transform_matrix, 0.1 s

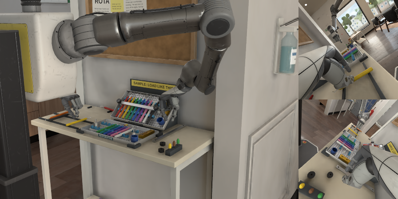R 474 -271 116, 0 0 -100, 0 100 0, 6, tips 16 33 134, 18 62 135, 7 48 68, -11 46 60. L 426 258 47, 0 -44 -90, 0 90 -44, 3, tips 16 -35 133, 18 -62 134, 7 -47 79, -11 -43 70. Camera -645 -1021 545, 77 59 -25, 60 -80 -1
right matrix: -1.000 -0.003 0.001 0.474 -0.003 1.000 0.000 -0.271 -0.001 0.000 -1.000 0.116; gripper: 0.006; thumb: 0.016 0.033 0.134; index: 0.018 0.062 0.135; middle: 0.007 0.048 0.068; ring: -0.011 0.046 0.060
left matrix: -1.000 -0.004 0.003 0.426 -0.004 0.898 -0.441 0.258 -0.001 -0.441 -0.898 0.047; gripper: 0.003; thumb: 0.016 -0.035 0.133; index: 0.018 -0.062 0.134; middle: 0.007 -0.047 0.079; ring: -0.011 -0.043 0.070

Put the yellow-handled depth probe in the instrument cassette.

right matrix: -1.000 -0.003 0.001 0.474 -0.003 1.000 0.001 -0.271 -0.001 0.001 -1.000 0.116; gripper: 0.005
left matrix: -1.000 -0.004 0.002 0.426 -0.005 0.898 -0.440 0.258 0.000 -0.440 -0.898 0.047; gripper: 0.000; thumb: 0.016 -0.043 0.131; index: 0.018 -0.057 0.132; middle: 0.007 -0.047 0.077; ring: -0.011 -0.044 0.068
